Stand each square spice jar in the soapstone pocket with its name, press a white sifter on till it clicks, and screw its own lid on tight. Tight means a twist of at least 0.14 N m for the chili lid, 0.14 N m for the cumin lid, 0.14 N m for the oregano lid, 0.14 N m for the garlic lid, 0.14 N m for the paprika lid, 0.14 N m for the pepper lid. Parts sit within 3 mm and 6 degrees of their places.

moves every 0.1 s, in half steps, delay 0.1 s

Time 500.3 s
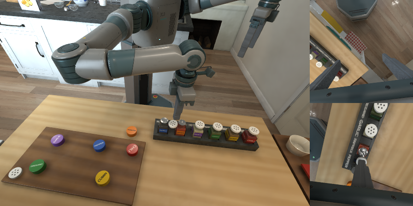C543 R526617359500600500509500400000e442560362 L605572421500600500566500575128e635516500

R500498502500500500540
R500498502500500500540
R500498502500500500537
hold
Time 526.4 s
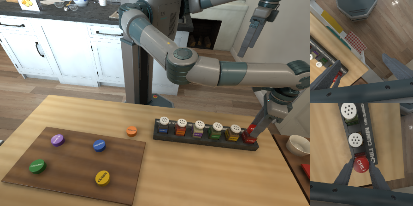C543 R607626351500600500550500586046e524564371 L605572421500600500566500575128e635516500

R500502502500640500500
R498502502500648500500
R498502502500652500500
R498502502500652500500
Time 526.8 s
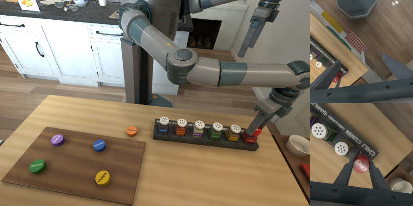C543 R607626351500600500594500533046e524565372 L605572421500600500566500575128e635516500

R498500502500652500500
R498500502500652500500
R496500502500654500500
R496500502500654502500
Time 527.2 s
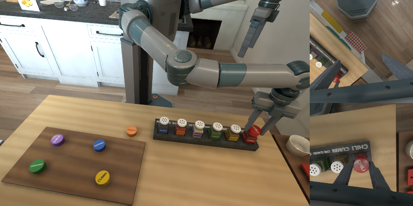C543 R607626351500600500588500452046e524566372 L606572421500600500566500575128e635516500

R496500502500654502500e510516510
R496500502500652502500
R498500502500650500500
R496500502500650500500
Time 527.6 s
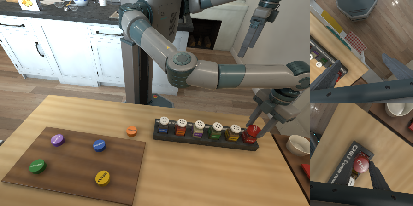C543 R607626351500600500522500403046e525568372 L606572421500600500566500575128e635516500

R498500504500652500500
R498500504500652502500
R498500504500652502500
R498500504500654500500e512522512
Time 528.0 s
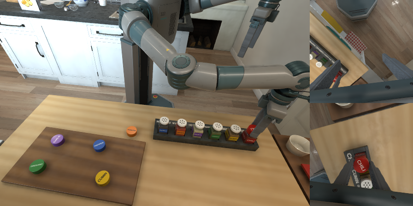C543 R607626351500600500443500418046e525570372 L605572421500600500566500575128e635516500

R496500504500656500500
R498500504502658500500
R498500504502658500500
R498500504502658500500
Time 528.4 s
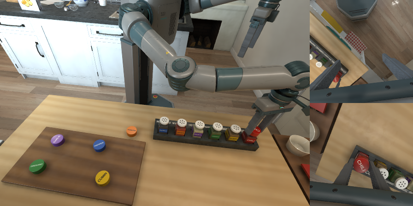C543 R607626350500600500401500490046e526573373 L605572421500600500566500575128e635516500

R498500504500658500500
R498500504500658500500
R498500504500654500500
R500500504502636500500
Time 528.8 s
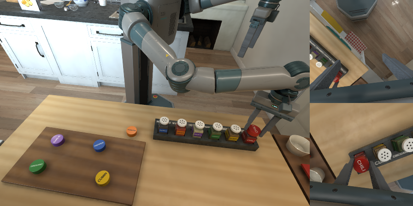C543 R607626351500600499428501570046e526576375 L605572421500600500566500575128e635516500

R500500502502608500500
R500498502502570500500
hold
hold
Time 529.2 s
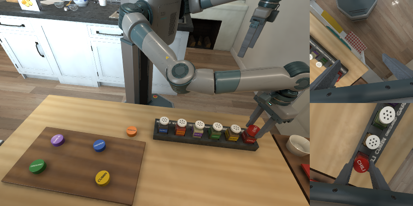C543 R607626351500600500485500599046e527578376 L605572421500600500566500575128e635516500

hold
hold
hold
R500498504500500500511
hold
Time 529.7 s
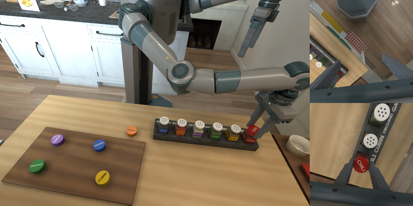C543 R607626351500600500491500600046e528578376 L605572421500600500566500575128e635516500

hold
R498498502
R498498502500492500500
R498496502500466500500
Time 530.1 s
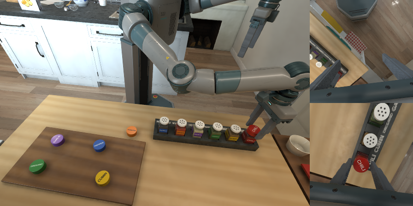C543 R607626351500600500491500600057e528578376 L605572421500600500566500575128e635516500

R498496502500436500500
R498494502500400500500e502488500
R498496502500376500500
R498496504500360500500
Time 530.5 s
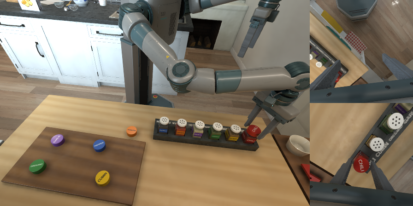C543 R607626351500600500455500589057e527577375 L605572421500600500566500575128e635516500

R498496502498354500500
R498498502500352498500
R500498502500352498500
R498496502500352500500
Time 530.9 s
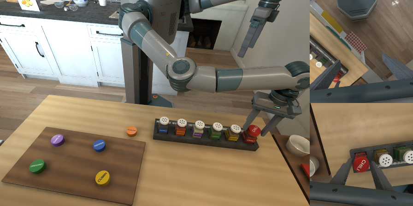C543 R607626351500600500405500530057e526575374 L605572421500600500566500575128e635516500

R500496502500352500500
R498498502500350500500
R498498504500350500500
R498498502500350498500
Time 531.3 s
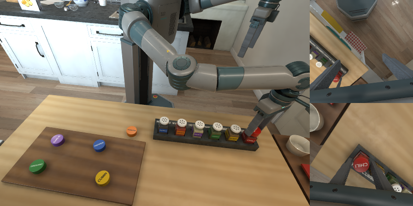C543 R607626351499600500413499451057e526572373 L605572421500600500566500575128e635516500

R500498504502352498500e504494502
R498498502500352500500
R500496502500352500500
R500496502500350500500
